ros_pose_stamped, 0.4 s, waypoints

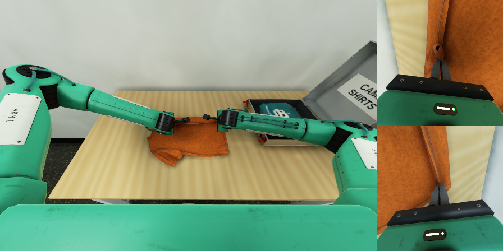R 622 -176 23, 61 -2 -79, 79 0 61, 3. L 597 99 31, 62 0 -79, -79 1 -62, 4. Base. Head 0 50. Camera 133 0 581, 64 0 -77, 0 -100 0
right_pose: {position: {x: 0.6220, y: -0.1756, z: 0.0227}, orientation: {x: 0.672, y: 0.666, z: 0.221, w: 0.237}}
right_gripper: {position: 0.0029}
left_pose: {position: {x: 0.5965, y: 0.0988, z: 0.0306}, orientation: {x: -0.667, y: 0.670, z: -0.229, w: 0.231}}
left_gripper: {position: 0.0044}
base: {forward: 0.0000, left: 0.0000, turn_left: 0.000}
head: {pan: 0.002, tilt: 0.874}

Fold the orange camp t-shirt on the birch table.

right_pose: {position: {x: 0.6030, y: -0.1752, z: 0.0239}, orientation: {x: 0.672, y: 0.666, z: 0.221, w: 0.237}}
right_gripper: {position: 0.0000}
left_pose: {position: {x: 0.5849, y: 0.0999, z: 0.0309}, orientation: {x: -0.667, y: 0.671, z: -0.229, w: 0.231}}
left_gripper: {position: 0.0066}
base: {forward: -0.0001, left: 0.0000, turn_left: 0.000}
